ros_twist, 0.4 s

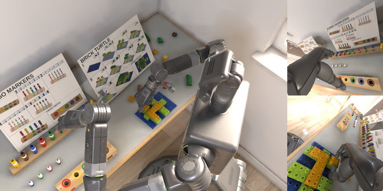R 295 -197 41, 0 -1 -100, 41 91 -1, 16, tips 17 25 107, 18 66 108, 7 45 63, -10 43 56, -22 42 51. L 470 136 335, 0 0 -100, -100 0 0, 96, tips 15 12 123, 21 -106 124, 4 -106 125, -13 -107 122, -28 -104 102. Base. Camera 92 596 1455, 14 -51 -85, -95 -32 4

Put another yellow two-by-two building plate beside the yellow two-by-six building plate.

right_twist: {linear: {x: -0.003, y: 0.001, z: -0.029}, angular: {x: 0.01, y: 0.14, z: -0.07}}
right_gripper: {position: 0.001}
right_thumb: {thumb_x: 0.000, thumb_y: 0.000, thumb_z: 0.000}
right_index: {index_x: 0.000, index_y: 0.000, index_z: 0.000}
right_middle: {middle_x: 0.000, middle_y: 0.000, middle_z: 0.000}
right_ring: {ring_x: 0.000, ring_y: 0.000, ring_z: 0.000}
right_little: {little_x: 0.000, little_y: 0.000, little_z: 0.000}
left_twist: {linear: {x: 0.000, y: 0.000, z: 0.000}, angular: {x: 0.00, y: 0.00, z: 0.00}}
left_gripper: {position: 0.096}
left_thumb: {thumb_x: 0.000, thumb_y: 0.000, thumb_z: 0.000}
left_index: {index_x: 0.000, index_y: 0.000, index_z: 0.000}
left_middle: {middle_x: 0.000, middle_y: 0.000, middle_z: 0.000}
left_ring: {ring_x: 0.000, ring_y: 0.000, ring_z: 0.000}
left_little: {little_x: 0.000, little_y: 0.000, little_z: 0.000}
cmd_vel: {linear: {x: 0.000, y: 0.000}, angular: {z: 0.000}}
